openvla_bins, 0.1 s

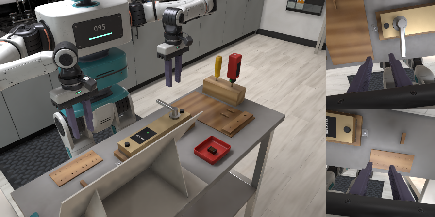R -256 71 892, 2 83 55, -71 40 -58, 40. L 41 -110 1126, 2 83 56, -71 41 -58, 40. Base. Camera 696, -2 -83 -55

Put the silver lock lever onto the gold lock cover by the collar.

done
